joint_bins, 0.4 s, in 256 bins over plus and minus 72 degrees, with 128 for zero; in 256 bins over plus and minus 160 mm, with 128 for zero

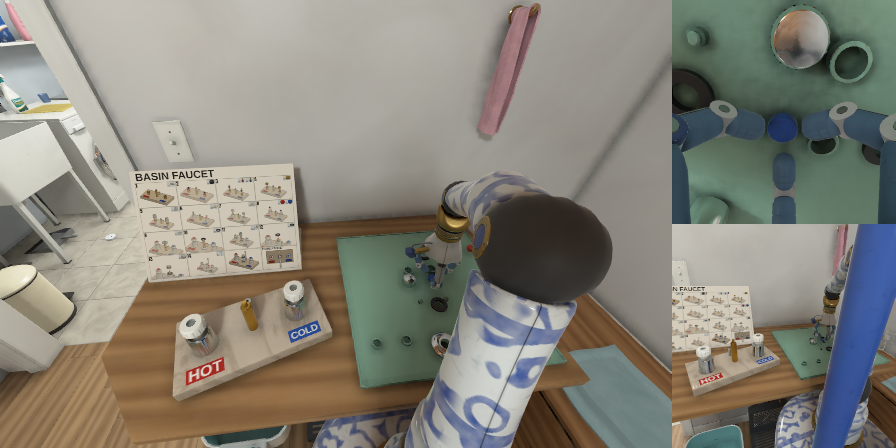R joints 32 15 7 106 -2 59 -1, 436 -184 27, 0 -1 -100, 92 -39 0, 30, tips 0 -24 132, 20 11 132, -20 12 133. Torso joints 374. Base. Camera 25 139 571, 77 -11 -62, -14 -99 0

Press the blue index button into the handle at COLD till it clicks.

128 129 128 129 128 126 128 56 128 128 128 128 128 128 128 128 128 128 128 128 128
